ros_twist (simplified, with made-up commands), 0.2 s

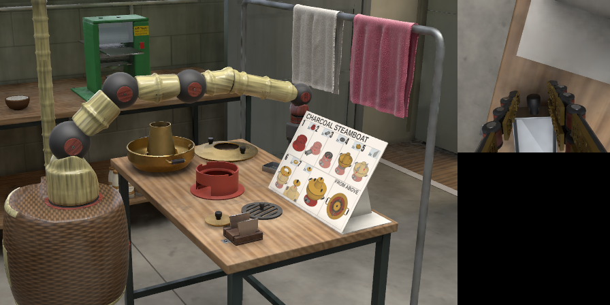R 837 90 815, 0 0 -100, -85 -52 0, 40. Base. Camera -22 -2004 1620, 26 91 -31, 96 -27 0

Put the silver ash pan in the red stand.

twist: {linear: {x: -0.007, y: 0.017, z: -0.049}, angular: {x: 0.00, y: 0.02, z: -0.01}}
gripper: {position: 0.040}
cmd_vel: {linear: {x: 0.000, y: 0.000}, angular: {z: 0.00}}
